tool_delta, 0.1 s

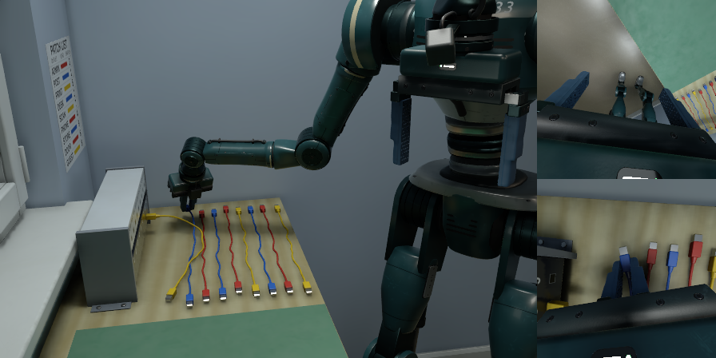R -246 569 1425, -22 87 45, 89 0 45, 14. L 191 189 573, 0 100 0, -73 0 68, 110. Base. Camera 615, -1 33 94, 100 4 0

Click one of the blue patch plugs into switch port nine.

R505494490510500484486 L500500500 B500500500
